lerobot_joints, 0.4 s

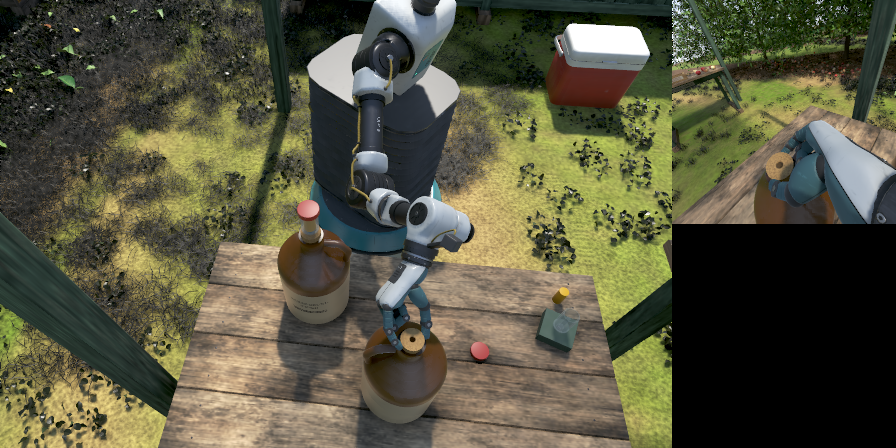R joints 62 46 78 -9 -89 107, 585 -686 314, 66 -33 -67, -44 -90 -1, 24, tips 15 20 124, 15 72 125, 6 45 63, -10 43 56, -22 42 51. Torso joints 119. Base. Camera 693 -997 1125, -39 42 -82, 75 67 -1
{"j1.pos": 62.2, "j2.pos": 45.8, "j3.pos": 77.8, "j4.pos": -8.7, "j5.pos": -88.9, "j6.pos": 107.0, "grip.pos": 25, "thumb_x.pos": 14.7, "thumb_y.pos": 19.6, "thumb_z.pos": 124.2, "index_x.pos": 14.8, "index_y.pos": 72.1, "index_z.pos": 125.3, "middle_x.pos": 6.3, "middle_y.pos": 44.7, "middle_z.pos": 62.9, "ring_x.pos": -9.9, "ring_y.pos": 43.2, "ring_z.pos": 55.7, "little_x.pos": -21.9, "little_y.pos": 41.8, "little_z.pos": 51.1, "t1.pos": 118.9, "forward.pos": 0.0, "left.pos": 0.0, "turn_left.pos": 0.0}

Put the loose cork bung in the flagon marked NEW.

{"j1.pos": 64.9, "j2.pos": 44.6, "j3.pos": 77.6, "j4.pos": -10.3, "j5.pos": -90.3, "j6.pos": 105.1, "grip.pos": 35, "thumb_x.pos": 14.6, "thumb_y.pos": 11.6, "thumb_z.pos": 124.2, "index_x.pos": 14.5, "index_y.pos": 80.5, "index_z.pos": 125.2, "middle_x.pos": 6.3, "middle_y.pos": 44.2, "middle_z.pos": 65.3, "ring_x.pos": -10.0, "ring_y.pos": 42.3, "ring_z.pos": 57.5, "little_x.pos": -21.2, "little_y.pos": 40.8, "little_z.pos": 52.2, "t1.pos": 118.8, "forward.pos": 0.0, "left.pos": 0.0, "turn_left.pos": 0.0}
